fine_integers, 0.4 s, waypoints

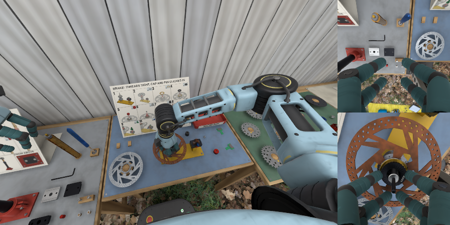R 361 -54 883, 0 0 -100, -87 -49 0, 33, tips 19 -24 131, 19 24 131, -19 11 127, -19 -11 127. L 369 352 1098, 0 0 -100, 0 -100 0, 24, tips 19 20 131, 19 -20 131, -19 -20 131, -19 20 131. Base. Camera 129 -15 1398, 64 -14 -76, -21 -98 0
36071,-5446,88342,-27094,15866,24,3267,1860,-2441,13071,1857,2446,13082,-1857,1068,12731,-1857,-1068,12731,36905,35226,109815,-31416,-7,27,2356,1856,2003,13132,1857,-1973,13130,-1857,-1973,13130,-1857,1974,13127,0,0,0

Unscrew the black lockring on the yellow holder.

35116,-7201,88314,-31403,-1084,28,1735,1866,-1261,12770,1857,706,12589,-1857,838,12651,-1857,-837,12650,36915,35203,109826,-31416,-6,25,2378,1856,2007,13084,1857,-2012,13150,-1857,-2012,13150,-1857,2014,13147,0,-9,-2
